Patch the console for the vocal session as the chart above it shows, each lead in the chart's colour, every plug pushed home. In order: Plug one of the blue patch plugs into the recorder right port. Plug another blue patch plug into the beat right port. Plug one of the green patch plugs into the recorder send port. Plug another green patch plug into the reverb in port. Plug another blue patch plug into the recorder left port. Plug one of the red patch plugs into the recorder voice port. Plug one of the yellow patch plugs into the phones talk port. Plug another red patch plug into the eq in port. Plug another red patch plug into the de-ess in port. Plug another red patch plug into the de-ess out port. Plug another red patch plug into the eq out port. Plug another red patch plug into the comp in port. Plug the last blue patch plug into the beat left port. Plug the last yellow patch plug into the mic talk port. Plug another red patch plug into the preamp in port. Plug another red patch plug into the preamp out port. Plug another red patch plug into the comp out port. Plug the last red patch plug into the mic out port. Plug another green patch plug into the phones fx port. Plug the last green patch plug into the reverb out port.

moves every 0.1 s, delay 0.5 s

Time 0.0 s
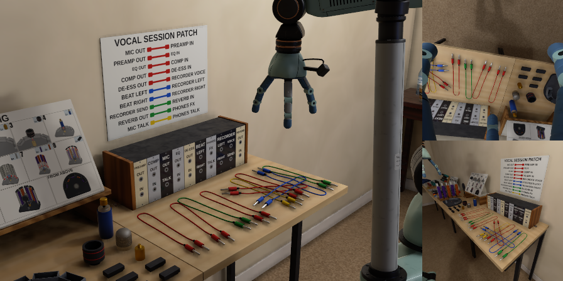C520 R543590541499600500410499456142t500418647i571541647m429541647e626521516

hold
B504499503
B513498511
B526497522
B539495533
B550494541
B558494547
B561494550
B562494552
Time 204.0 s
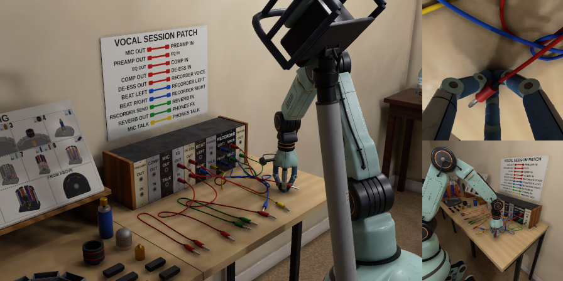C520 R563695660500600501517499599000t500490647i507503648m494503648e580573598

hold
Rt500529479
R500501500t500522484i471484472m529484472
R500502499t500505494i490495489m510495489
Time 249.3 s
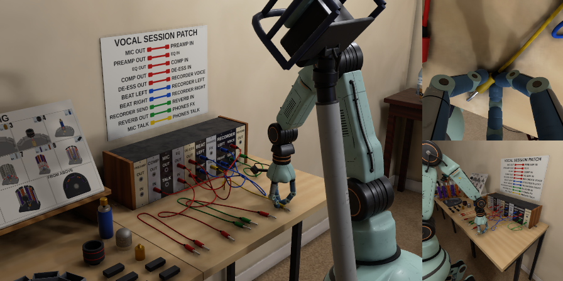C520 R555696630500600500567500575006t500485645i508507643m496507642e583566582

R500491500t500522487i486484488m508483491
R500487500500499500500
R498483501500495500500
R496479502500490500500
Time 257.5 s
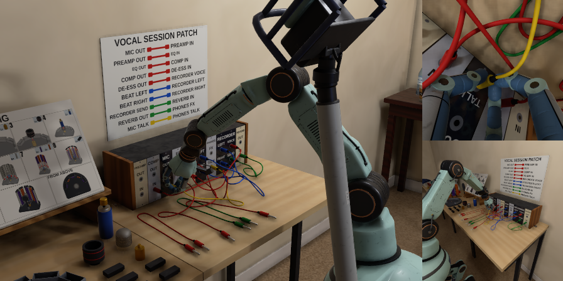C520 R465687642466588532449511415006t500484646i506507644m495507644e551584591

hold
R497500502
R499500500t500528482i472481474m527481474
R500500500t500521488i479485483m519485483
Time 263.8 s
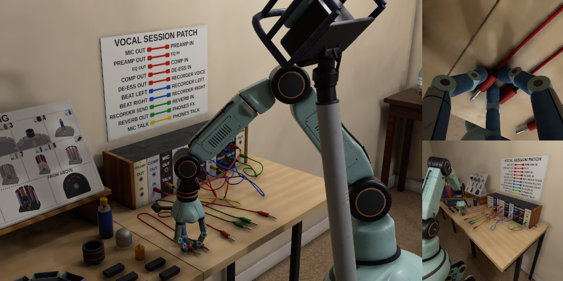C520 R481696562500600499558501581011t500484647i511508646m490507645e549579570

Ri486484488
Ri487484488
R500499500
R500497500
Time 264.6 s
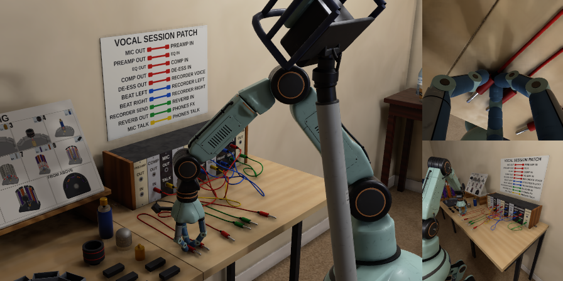C520 R481696562500600500558500581006t500486645i507507643m495508642e549579570

R498477504500477500500
R496474506500468500500
R493472511500461500500t500524486i485481486m517483483
R491473516500456500500t500526483i482480482m520481479
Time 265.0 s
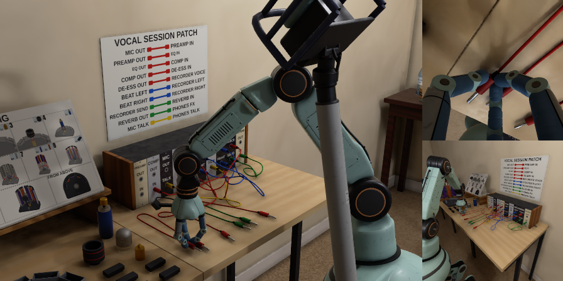C520 R481691562500600500555500584006t500486646i507506644m496508642e551578570

R488476522500454500500t500529481i479478480m523480476
R486481526500453499500
R485487529500453499500
R485492531500453500500t499528481i479479480m521479476
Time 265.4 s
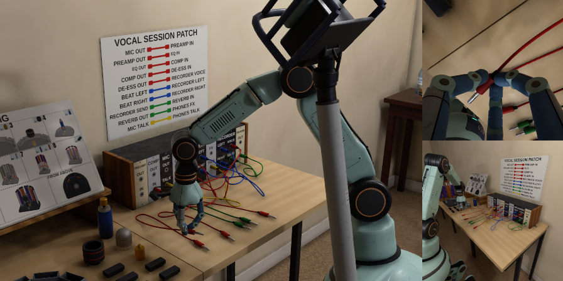C520 R479680565500600500513500599006t500486646i508506644m496508642e555575571

R485496532500452500500
R484500533500452500500
R484504533500453500500
R484506532500453500500i480479481
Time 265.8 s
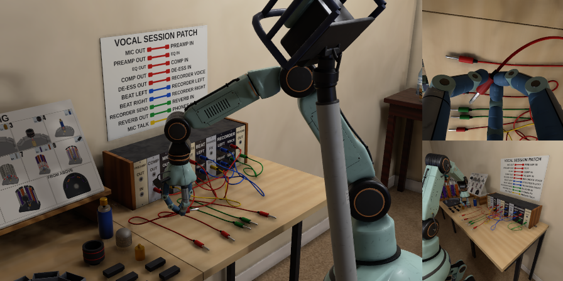C520 R474671576500600500446500584005t500486646i508505644m497508642e554576574

R484508531500453501500
R484510530500453501500
R484513530501452500500
R484514528501454500500
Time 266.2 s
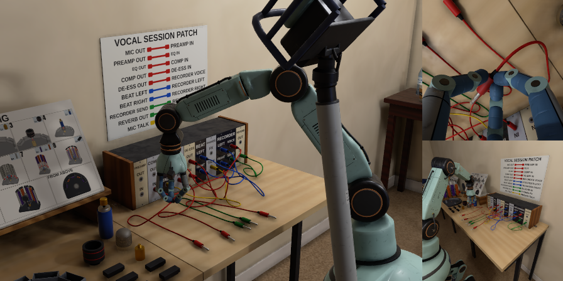C520 R467671590500600499404500528005t500485646i508505644m497508642e548581578

R485515524500457501500i481480482m520478475
R486515521500463501500
R488513516501474500500
R490512513501483500500
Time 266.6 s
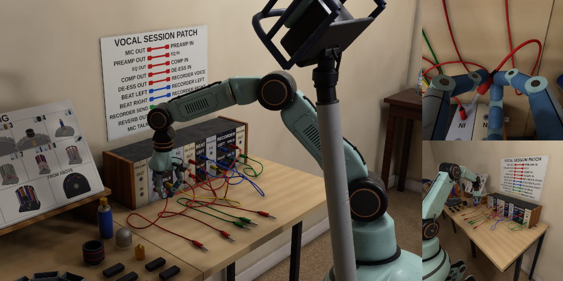C520 R460675604500600499409500459006t500485646i509505644m498508642e541589584

R492510510500491501500i481480483
R493508507t500524486i488483490m515480482
R495506504t500521488i493485493m511481485
R497504503t500522487
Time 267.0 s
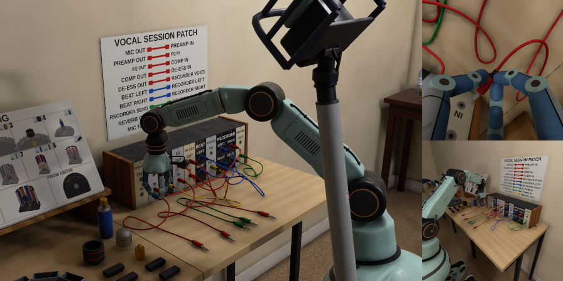C520 R454682613500600500443500418006t500485646i509505644m498508642e534598588

Rt500525485i492485492
hold
hold
R499500501500503499500
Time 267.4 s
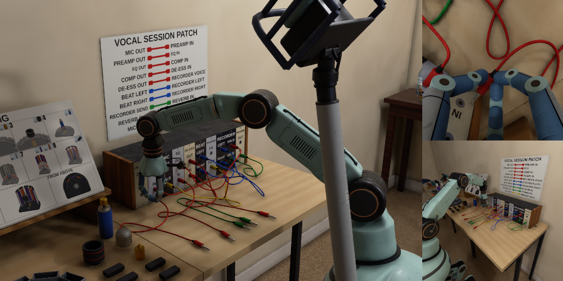C520 R451685616500600499450499413006t500485646i509505644m498508642e531603590

R497501502498508498500
R495501504497512497500
R495501504497513496500i492486493m510480485
R495501504498510497500
R496501504499505500500
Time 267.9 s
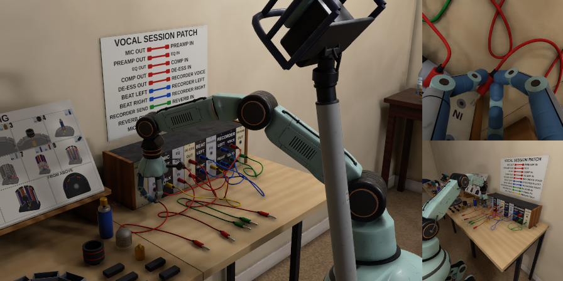C520 R451686617500600500450500414006t500485646i509505644m498508642e531604590

R496501504500501501500
R496501503502500503500
R496502503506500506500
R498501502507500507500
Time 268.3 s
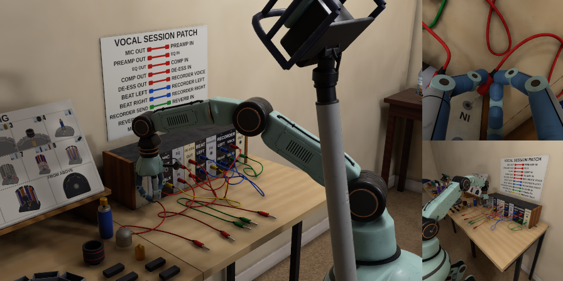C520 R449686618504600495436499423006t500485646i509505644m498508642e527611592

R499500501504499505500t500527482i488485490m513477481
Rt500527484i472485477m519483481
R500499500501500500500t500523487i477487482m515485486
hold
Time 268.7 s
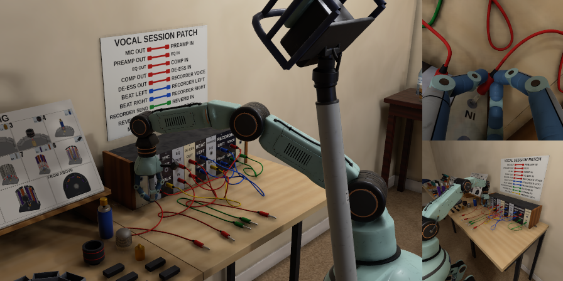C520 R447687620501600497434499425006t500485646i509505644m498508642e528609592

hold
Rt500521488i480487484m514485487
hold
R499499501t500520489i480488485m513486488
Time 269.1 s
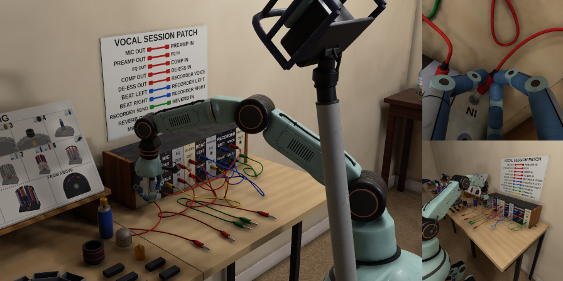C520 R446687621495600502434499424006t500485646i508505644m498508642e529606591

R497498503501500502500
R496497504503500503500t500521488i479487484m514485487
R496497505504500505500t500523486i477486481m516484484
R495499504504500505500t500515493i485491490m510490492
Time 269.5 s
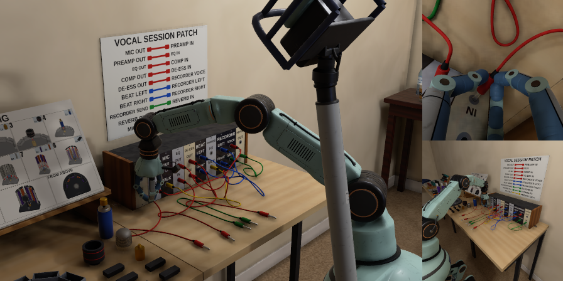C520 R446687620496600503434499425006t500486646i508506644m498508642e529606591

R496499504503500503500t500503499i497498499m501498499
R497498503t500498500i501501500m498501500
Rt500497500i502502500m495502501
Rm495502500
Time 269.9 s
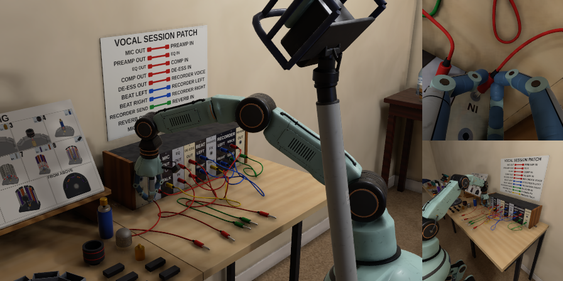C520 R445686621492599506435499424006t500485646i509506644m498508642e531604590

hold
Rm493501501
Rm491502502
Rm489502503
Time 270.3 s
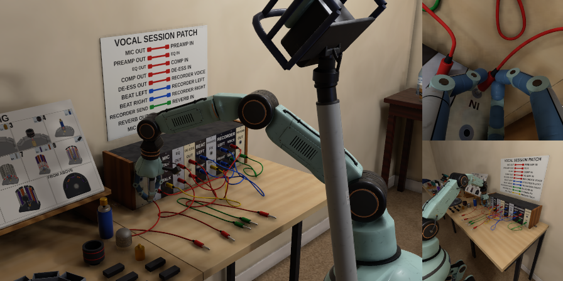C520 R445686622489599509435500424011t500483646i512507645m500509642e532602590

Rm488502504
Rm487503504
Rm486503504
R497499502501500500500m486503504
R497499501504497503500m485503505
R498500501507494505500m485503505
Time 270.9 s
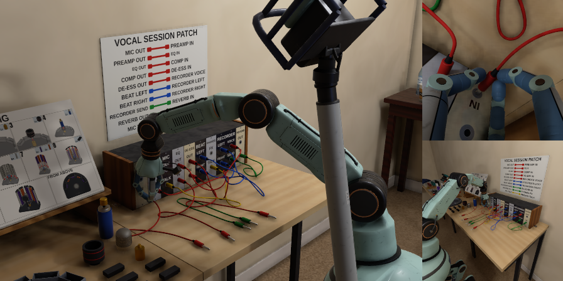C520 R445686622489599509435500424012t500482646i513508645m500509640e532602590

R500501500509492505500
R500501499509492505500
R501501499509492505500m499501500
R502502499509493506500t500501499i499499499m507499498
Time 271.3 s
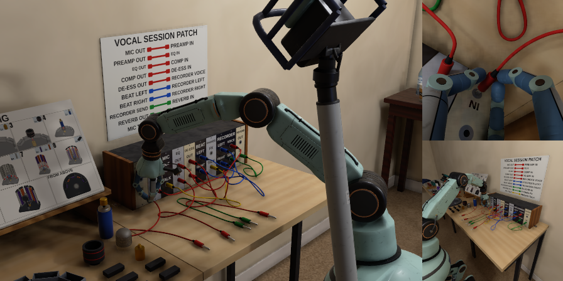C520 R445686622486598513437501422013t500482646i512508645m496510641e533599589

R503502498509496507500m509498497
R503503498508499507500m508498498
R501501498504500505500
Ri501498500
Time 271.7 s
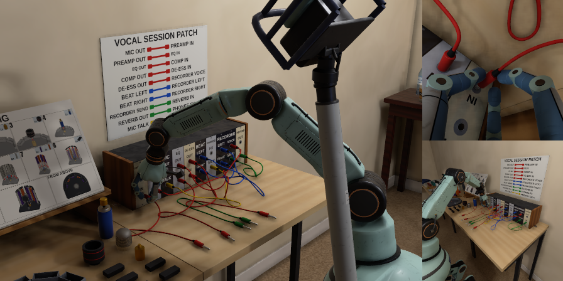C520 R445686622476594524447507416020t500481646i512509645m484512645e537593586

Ri501498500
Rt500498501i501498502m495496504
Ri505501502
Rm497496503
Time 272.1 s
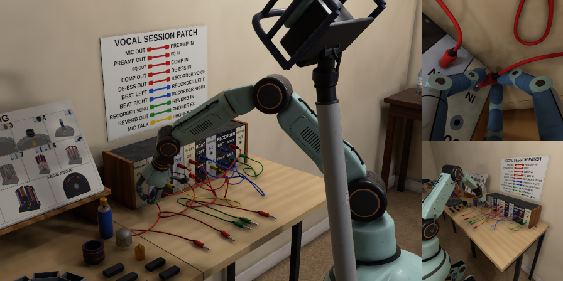C520 R446687621466588532449511415014t500482646i511509644m493511643e541589584

Rm502497501
Rm504497500
Rt500503499i498499499m503498498
Rt500515493i483490490m516490488
Rt500524487i471484480m527484477
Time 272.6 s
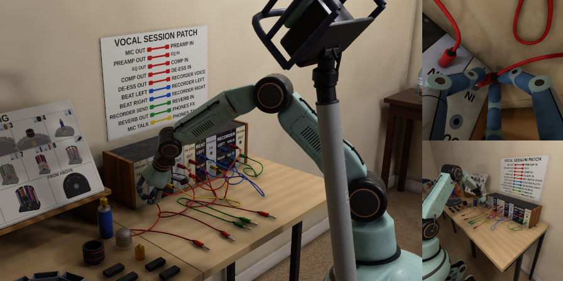C520 R445687621466588532449511415017t500480647i514508646m489507646e541589584

Rt500520489i478487485m523486482
R500500501t500520489i485489490m518485485
R499500502i486489490
R498500503t500521488i484487488m518484483
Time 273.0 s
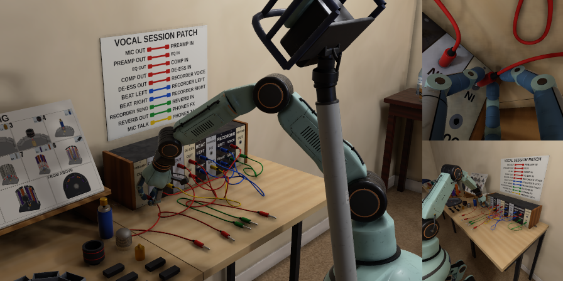C520 R445687621466588532449511415015t500481646i515509646m491506646e541589584

R496500504t500524486i481485485m521482480
R493500507t500526483i478483481m523480476
R491501509t500527483i477483480m524479475
R490501510t500527483i476482479m523478475
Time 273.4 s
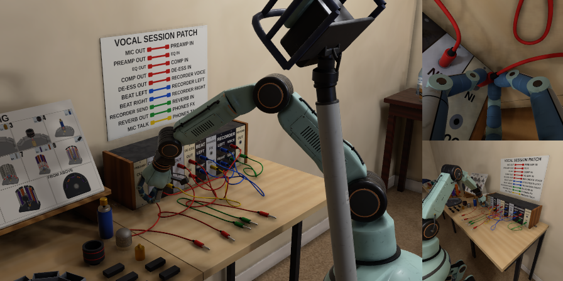C520 R445687621466588532449511415006t500483645i508507643m496505644e541589584

R489501510t500525484i473483477m525481474
R492501507
hold
hold
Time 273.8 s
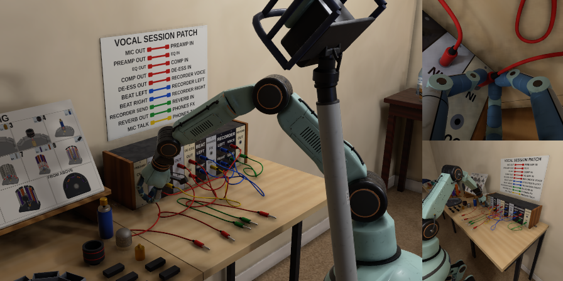C520 R444687622466589532449511415006t500484645i509507643m497506643e540591585

R498501502
R500501500t500519489i479486484m520484481
R500501500t500507497i492495496m508494495
Rt500499500i501501500m500501500
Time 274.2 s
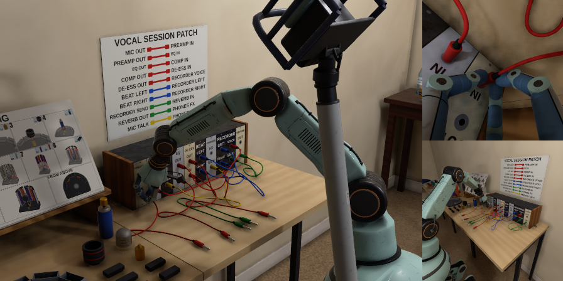C520 R442687624467589532448511415006t500485644i509508643m498506643e538592585

Rt500499500m500501500
Rm500500499
Ri500499500
hold
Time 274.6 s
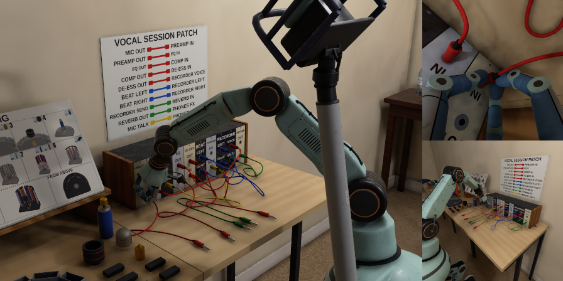C520 R443687624466588532448511415006t500484644i508508643m497506643e539591585

R500500500
R501499500499500499500
R501497499498500497500t500501499i499498499m501498499
R502493498496500495500m502498499
R504490497493501493500
R507487495491503492500t500500501i500499501m496502501
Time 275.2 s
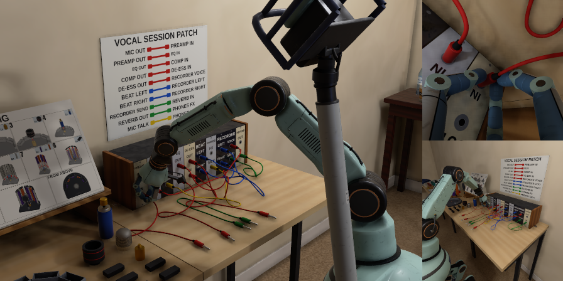C520 R443687624466588532449511415011t500482645i510509643m496508644e539591585

R510486492490507492500t500500502i503501502m491503502
R513484490488515494500t500499502i505501502m489503502
R517483488487523495500t500498501i505501502m491502502
R522484486487532495500t500498501i504501502
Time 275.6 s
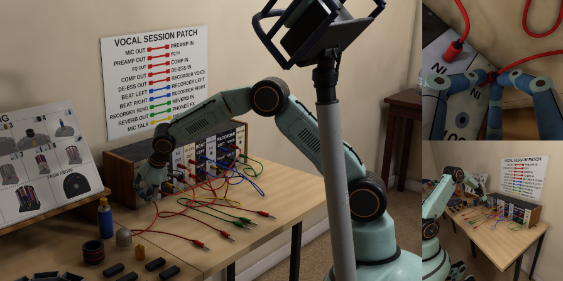C520 R444685623471591528449510415009t500483644i510508643m496507643e539592586

R525486484487540495500
R528488483489544495500
R530491482491546495500
R531494481494547496500
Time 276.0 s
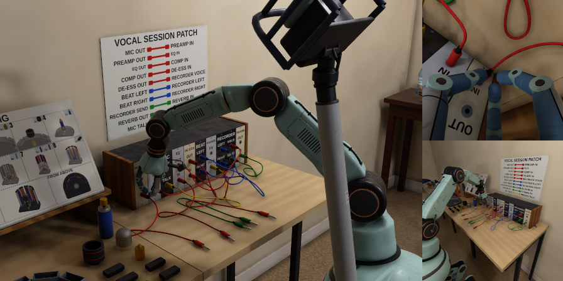C520 R449678619484597516436502423016t500483646i513509645m487509645e539591586

R532497481497547498500
R532500481499546499500
R532502481499546500500
R531504481500546500500
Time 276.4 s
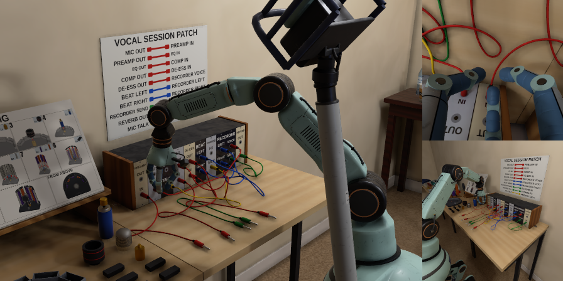C520 R460673612496600504404497472022t500481647i516509646m484510646e544586585

R531507481500546500500
R530510481500545500500
R529512481500546500500
R527514482500546500500
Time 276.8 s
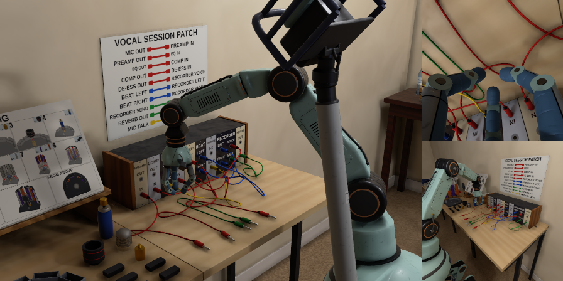C520 R474672603500600501409499541022t500481647i516509646m484510646e555578581

R526517483499546500500
R523518485499546500500
R519518487500545500500
R514517489500540500500
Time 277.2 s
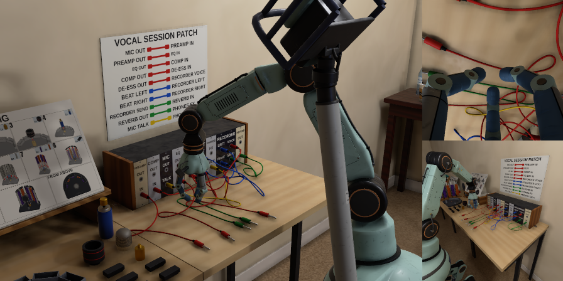C520 R487675595500600501455499589022t500481647i516509646m484510646e564572578

R511515491500534500500
R509513493500526500500
R506510494500517500500
R504507496500509500500
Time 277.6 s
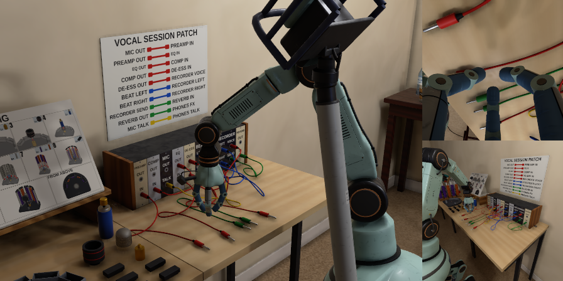C520 R498683588500600501523500597022t500481647i516509646m484510646e568570577

R502505498
R501502500500501500500
hold
R500500500
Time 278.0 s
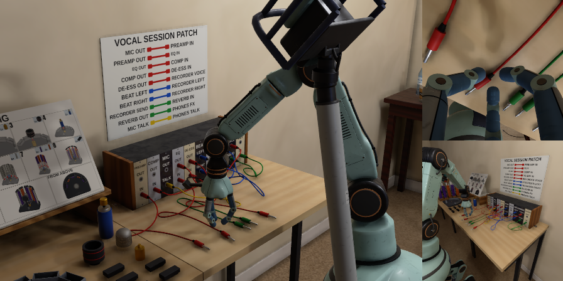C520 R503689584500600501564500577022t500481647i516509646m484510646e568570576

hold
R501501499
R506503497500499500500
R511507496
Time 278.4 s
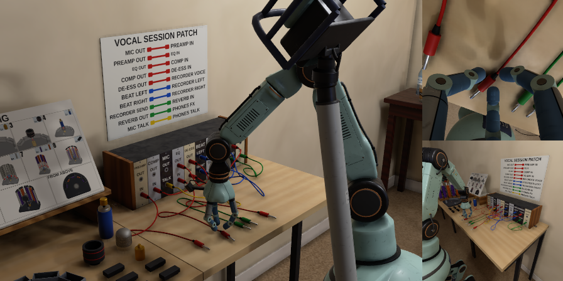C520 R503691583500600501568499573022t500481647i516509646m484510646e568570576

R510509496
R506510496
R502509498
R501507500
hold
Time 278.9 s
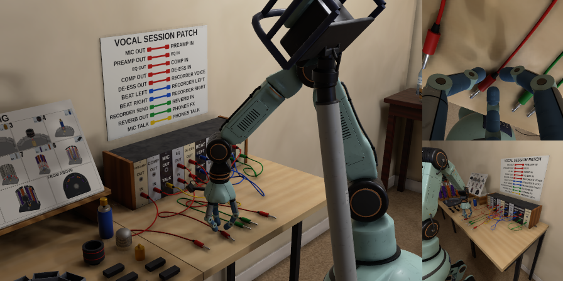C520 R505692582500600501567499574022t500481647i516509646m484510646e568570576

hold
Rt500499500i501501500
Rt500504500i496498500m503497500
hold
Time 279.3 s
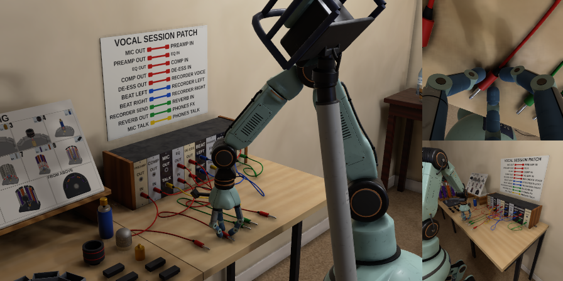C520 R507696581500600501568500574022t500481646i516509647m484510646e567570576

hold
Rt500501500i499499500m500499500
Rt500512494i487491492m514492492
Rt500522487i474484480m526485481
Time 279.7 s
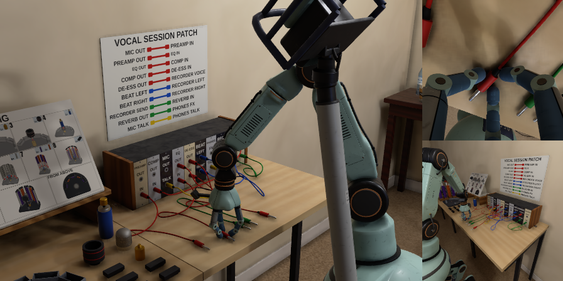C520 R507696581500600500568500574021t500481646i516509646m484510646e567570576

Rt500529481i468480471m532481472
Rt500529481i472481474m522482480
R500501500i474480476
Rm519480481
Ri474479476
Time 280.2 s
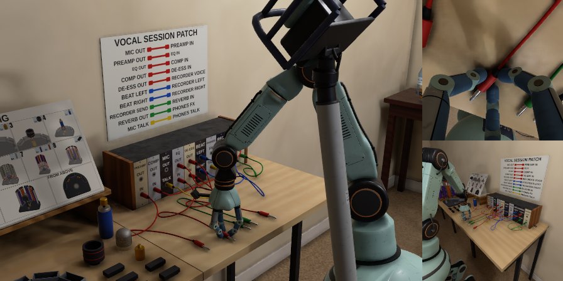C520 R507696581500600500568500574011t500484646i511507645m491507644e567570576

hold
Ri475479476m518479482
R500500500
R500498500
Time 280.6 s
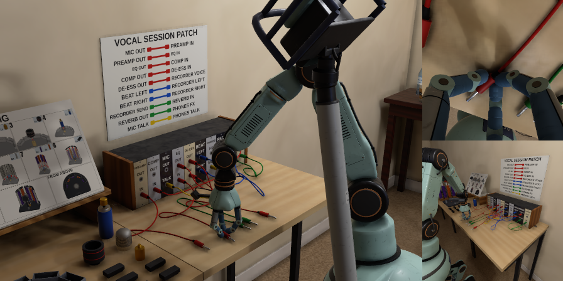C520 R507696581500600500568500574006t500485645i508507644m496507642e567570576

R500495500t500527482i478480479m514480484
R500492500t500523487i484483486m507483491
R500488500500497500500i485483487m506483492
R499484501499493500500t501524486
R497480502499486500500
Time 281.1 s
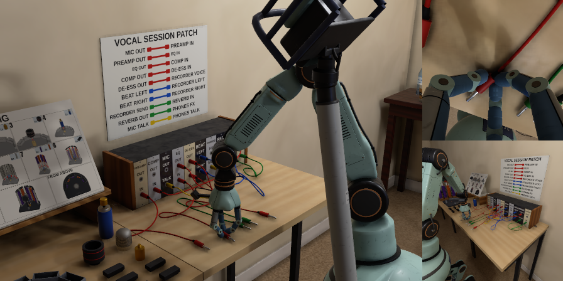C520 R507696581500600500567500574006t500485645i508507644m496507642e567570576

R496477503500477500500
R493473504500468500500t501526483i484482485m507482490
R490472507500461500500t501529481i481480482m510480488
R485472510500458500500t501532478i478479479m513478485
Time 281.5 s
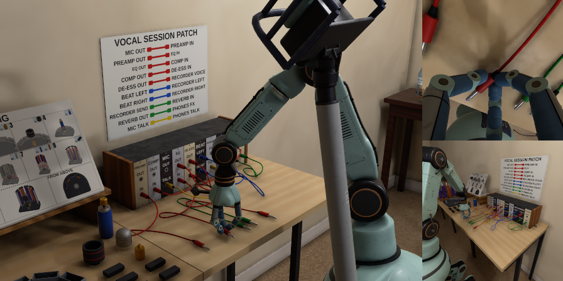C520 R507691581500600500564500577006t500484646i508507644m495506643e571569576

R481474511500456499500t501533476i477478477m514478483
R477477513500454499500t501531479
R474480515500454500500t501529480i478478478m514477484
R473483515500454500500
